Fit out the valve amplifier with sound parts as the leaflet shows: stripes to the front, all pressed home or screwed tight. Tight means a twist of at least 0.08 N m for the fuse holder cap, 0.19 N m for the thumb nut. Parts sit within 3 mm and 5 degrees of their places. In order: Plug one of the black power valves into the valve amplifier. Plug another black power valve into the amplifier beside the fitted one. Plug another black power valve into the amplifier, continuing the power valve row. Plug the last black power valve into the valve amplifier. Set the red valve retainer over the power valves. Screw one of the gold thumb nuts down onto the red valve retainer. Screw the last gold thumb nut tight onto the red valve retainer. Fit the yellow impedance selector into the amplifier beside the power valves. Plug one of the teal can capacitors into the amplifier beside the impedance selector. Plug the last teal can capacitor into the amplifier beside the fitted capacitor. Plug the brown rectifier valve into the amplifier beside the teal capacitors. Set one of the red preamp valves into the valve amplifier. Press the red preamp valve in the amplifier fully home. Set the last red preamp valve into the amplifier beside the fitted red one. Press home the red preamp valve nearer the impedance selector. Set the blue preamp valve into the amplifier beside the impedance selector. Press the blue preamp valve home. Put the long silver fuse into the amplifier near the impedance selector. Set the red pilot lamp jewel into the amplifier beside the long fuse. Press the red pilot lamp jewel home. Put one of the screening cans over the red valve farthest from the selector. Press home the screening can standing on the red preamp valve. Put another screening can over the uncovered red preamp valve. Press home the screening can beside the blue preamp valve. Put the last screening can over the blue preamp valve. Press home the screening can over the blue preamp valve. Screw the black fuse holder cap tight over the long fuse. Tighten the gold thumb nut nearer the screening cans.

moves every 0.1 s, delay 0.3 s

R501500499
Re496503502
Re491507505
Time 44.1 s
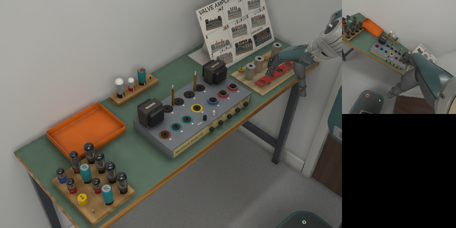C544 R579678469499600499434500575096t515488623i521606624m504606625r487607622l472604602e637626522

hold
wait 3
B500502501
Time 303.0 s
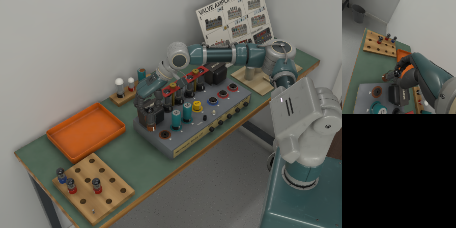C544 R482738503498600501406499466020t515530624i525566625m505564625r490543556l478542551e586693514

R507519501
R502512499i496480493
hold
R501499499
hold
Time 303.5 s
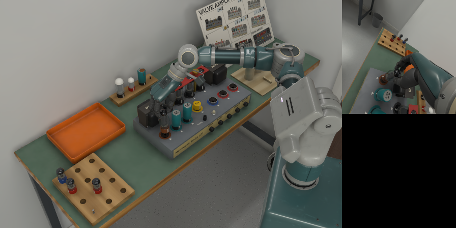C544 R492747508498600500415498447020t515530624i525566625m505564625r490543556l478542551e592696513

hold
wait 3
R501500498501499502500
R503500499502499505500
R504501500502500505500
R502503499
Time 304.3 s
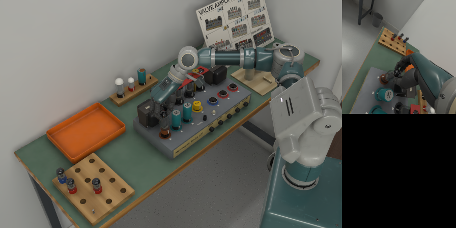C544 R492748508498600501415498447020t515529624i525565625m505564625r490543556l478542551e592697513

R501505499
R500505498
R500504498
R501504498
R501503499t506533486i496480492
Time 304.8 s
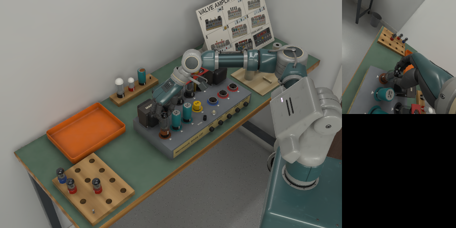C544 R492750508493600503416495447020t515529624i525565625m505564625r490543556l478542551e595697513

hold
hold
hold
R500499498500501500500
R500500498500503500500
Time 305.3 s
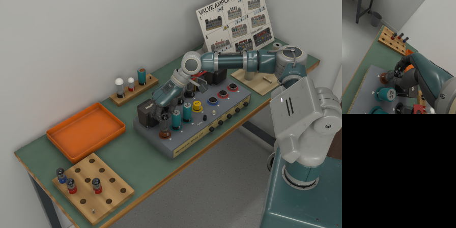C544 R492752508493600503416495447020t515529624i525565625m505564625r490543556l478542551e595698513

R501501498
R501503498
R501507498
R501512499
R501517499
R501521499t504534485i497483494
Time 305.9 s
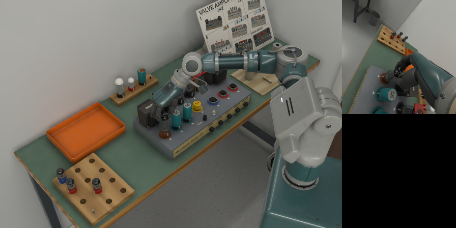C544 R492752508493600503414495449020t515529624i525565625m505564625r490543556l478542551e596698513

R501520499
R501520499
hold
hold
R501510499t502518495i498492498m500492497
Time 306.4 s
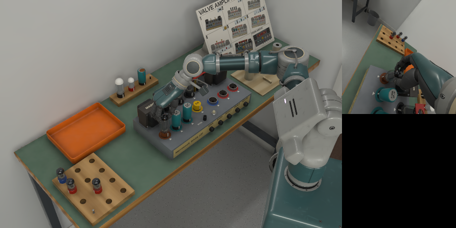C544 R492753508491600503414494449021t515528624i525565625m505563625r490543556l478542551e595698513

R501501499t500500501i500499500m500499500
R500499498t500499500i500501500m500501500
R500497498t500499500i500501500m500502500
R501492498t500499499i500502500m500503500
R501486498t500498500i500503500m500503500
R500479497t500492500i500508500m500509500r500500503l500500502
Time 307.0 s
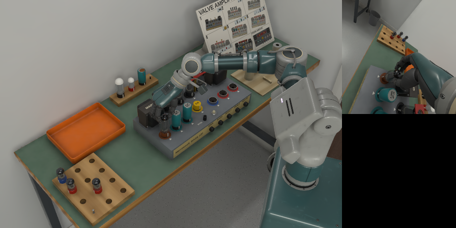C544 R492753508493600503414495449024t515526624i525566625m505564625r490543556l478542551e595698513

R499475496500502500500i499507500m501509500r500499503l500499503
R494476492500506500500i499505500r500498507l501497504
R489481488500510500500t500498500i499502500r500499504l501498505
R484486483500513500500r500499503l500500503
R482491480500516500500r500500502l500500503
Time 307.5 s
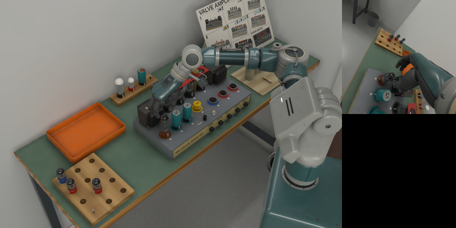C544 R492745507493600503414495450038t515520624i525573625m505572625r490542558l478541553e596697513

R481495478500517499500r500500502
R481497478500518499500r500500502l500500502
R480499478500518500500r500500502e480486500
R480500478499518501500l500500501
R480500479499518501500
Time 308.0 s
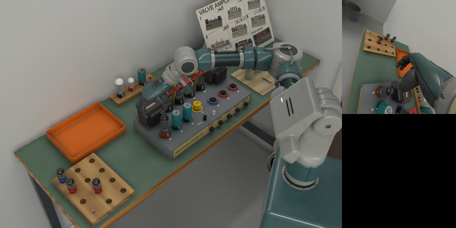C544 R483738498495600504403496476042t515518624i524575625m506575625r490541564l479539558e590695513

R481503478499518500500r500500501
R481504479500518500500
R481504479500517500500
R480505478500517500500
R480505478499518500500
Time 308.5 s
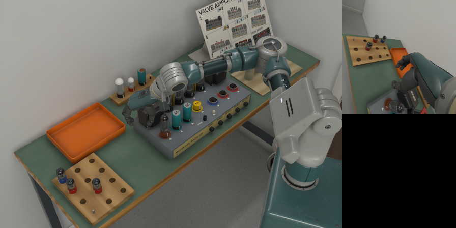C544 R472739487496600504401495509042t515518624i524575625m506575625r490541566l478539559e577690513

R480506479499518500500
R481507479500518500500e461493487
R481508478500518500500
R480508478500518500500
R480510479500517500500
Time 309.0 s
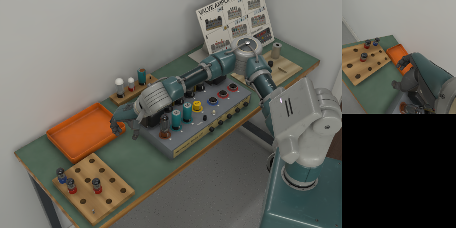C544 R461742476497600504409496541042t515518624i524575625m506575625r490541566l478539559e557687509

R481510479499517500500
R481511479499517500500
R480512479500517500500
R480515478500518499500e464505470
R481518479500518500500
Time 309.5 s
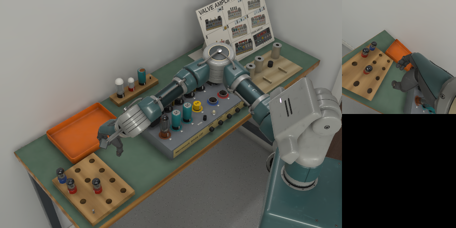C544 R450747464499600503427497568042t515518624i524575625m506575625r490541566l478539559e535686498

R482522480500516500500
R484526482500514500500
R489526488500510500500
R496522494
R500512498500501501500
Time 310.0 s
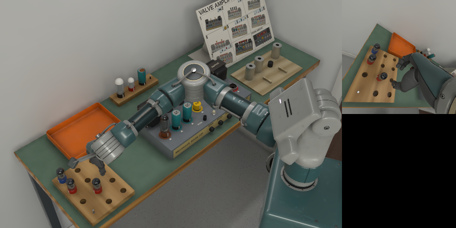C544 R440756454501600502450498586042t515518624i524575625m506575625r490541566l478539559e517691482

hold
hold
hold
hold
hold
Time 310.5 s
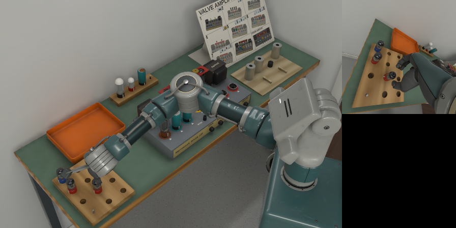C544 R437765451500600502458498591042t515518624i524575625m506575625r490541566l478539559e512697476

hold
R500506498499500500500t500505500i500495500m500496500
R499513498
R499516498499500500500t500505500i500495500m500496500
R500514499t500504500i500495500m500496500e499506498
R501508499t500504500i500495500m500496500
R501502499t500504500i500495500m500496500
Rt500504500i500495500m500496500
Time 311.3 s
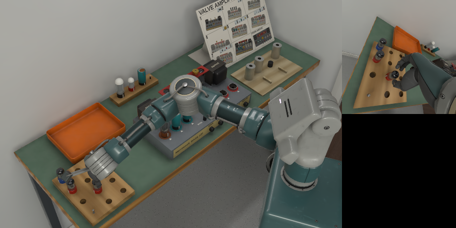C544 R437770451501600501458500591034t515522624i524570625m506571625r490541566l478539559e512700475

Rt500504500i500495500m500496500
Rt500499500i499500500m500496500
Ri500501500m500496501
Rm500496501
Rt500502500i500498500m501500500
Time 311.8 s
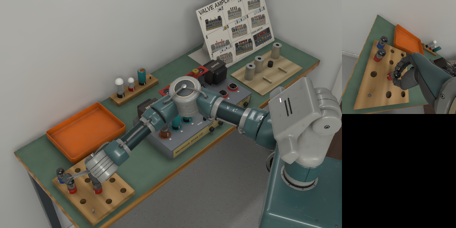C544 R437772451500600500458500591024t515526625i524564626m506565625r490541566l478539559e512700475

Rt501509498i499495499m500498498r500500499l501500499
Rt501512498i499494499m500497498r500500497l501500497
Ri499495498m500496498
Rt501512497i499493498m500495498r500500497
Rt501513496i499492497m500494497r500500497l501500498
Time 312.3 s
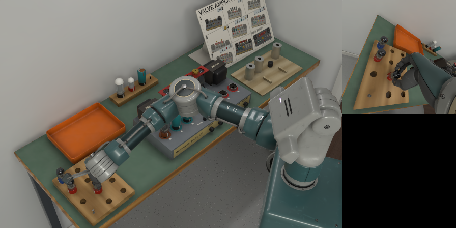C544 R437772451501600500458500591023t515526624i524564626m506563625r490541566l478539559e512700475

Rt501514496l501501498
Rr500500497l500501498
R501498499t501515496i499492498r500500497l500500498
R501489499l500500498
R501478500m499494498r499501497l500500498
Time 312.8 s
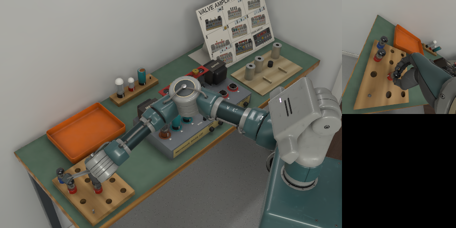C544 R437772451501600500458500591020t515527624i524564625m506562625r490540562l479539556e512700475

R505465503500499500500t501516496l500501498
R510456508500497500500e511477514
R517454515500494500500i498491497m500493497r500501499l500501499e521472523
R524459521500492500500t501516495i498490497l500501499
R530465526500490500500t501517495r500502499
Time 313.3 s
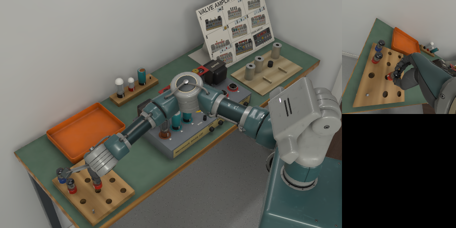C544 R437764452500600500457500590020t515528624i524564625m506562625r490541557l479540552e513696477

R532470529500489500500t502518495m500492497
R534475531500488499500i499489497
R536478532500488499500e551492531
R537482533500487500500t501519494e556496529
R538484534500487500500e559502526
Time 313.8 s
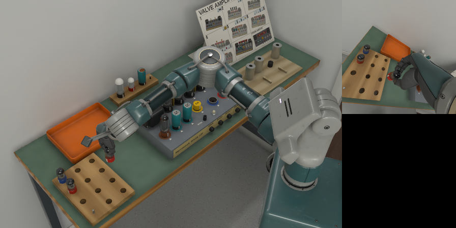C544 R450743464500600500444500583020t515528624i524564625m506562625r490543556l478542551e530685494

R538487534500487500500e559507521
R538488534500487500500
R538490535500487499500
R538491535500487499500
R539493535500486500500
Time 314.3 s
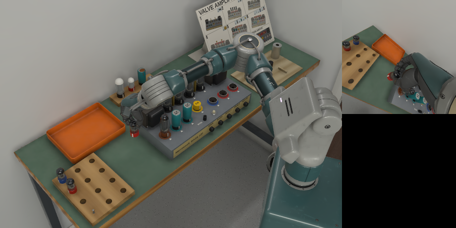C544 R470733484500600501426499567020t515528624i525563626m506562625r490543556l478542551e560684509

R539494535500486500500
R539496535500486500500
R538497535500486500500t503519494
R539498536500487500500
R539499536501487500500
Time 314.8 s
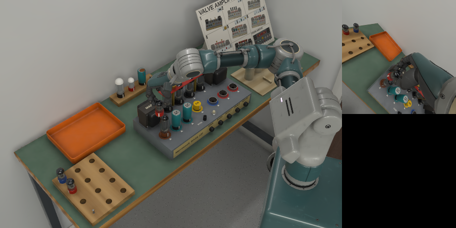C544 R491729504500600500411500546020t515528624i525563626m506562625r490543556l478542551e592693513

R539500535501486500500e530515488
R539501535500486500500e525515489
R539502536500486500500e518514491
R539503536501486500500e513510493
R539505535501486500500
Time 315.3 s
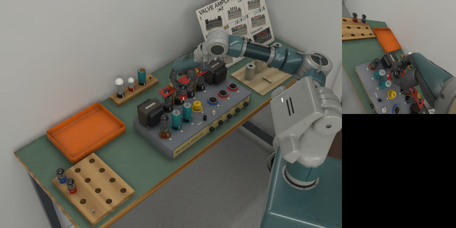C544 R511729524499600501403499523019t515528624i525563626m506562625r490543556l478542551e614701508

R539506535501486500500
R538508535500486499500
R538509535500486499500
R537512535501487500500
R537514534501487500500
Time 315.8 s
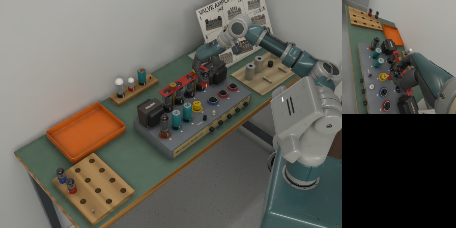C544 R532732545499600501400499497019t515528624i525563626m506562625r490543556l478542551e621706504

R537518533501487500500
R534521532501487500500
R530528528501489499500
R524532522500492499500
R515529512501495500500
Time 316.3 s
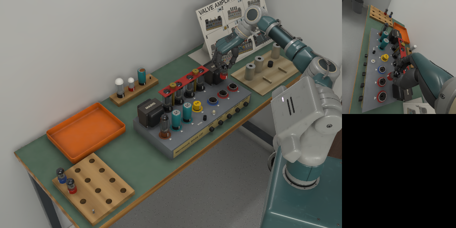C544 R552739564498600500404499473019t515528624i525563626m506562625r490543556l478542551e617704506

R507522504i497489496m500493497
R503512499
hold
hold
hold
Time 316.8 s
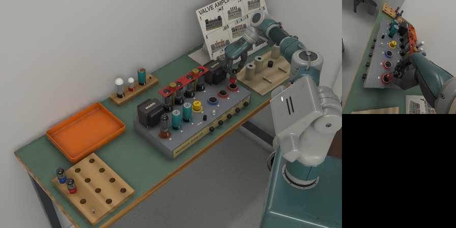C544 R562755575498600501408499460020t515528624i524563626m506562625r490543556l478542551e607700510

hold
hold
R500499495
R500499494
R500498495
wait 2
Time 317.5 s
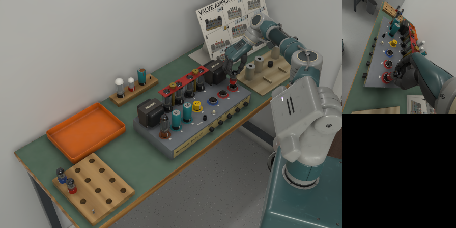C544 R562756575499600501408499460020t515528624i524564625m506562625r490543556l478542551e607700510

hold
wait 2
R501500497499499500500
R502501498498498499500
R502501499498498499500
R501502498
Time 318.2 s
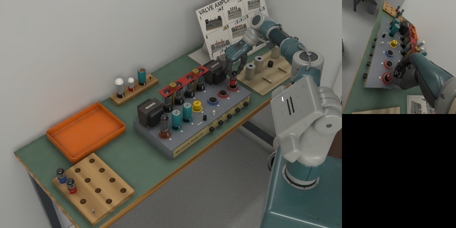C544 R562756575499600501408499460020t515528624i524564625m506562625r490543556l478542551e608700510

R501503496
R501503496
R501503496
R500504497
R500504497
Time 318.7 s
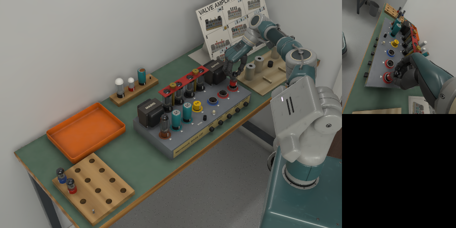C544 R563758575499600499409499458020t515528624i524564625m506562625r490543556l478542551e603699511

R501503497
R501503496
R501503496
R500502496
R500500496
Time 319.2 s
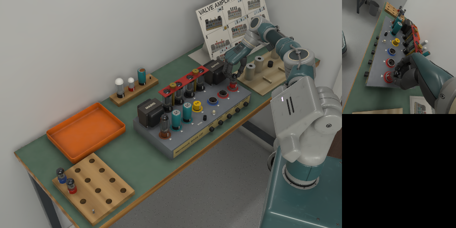C544 R563760575500600499409499458020t515528624i524564625m506562625r490543556l478542551e602699512

Rt501518494m499494498
hold
hold
hold
hold
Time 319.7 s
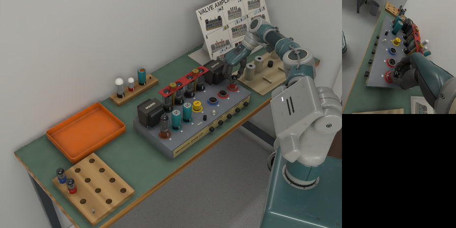C544 R563762575500600499409499458020t515528624i524564625m506562625r490543556l478542551e602699512

R501498496
hold
hold
R501498496500502500500
R501498496500504500500
R501500497
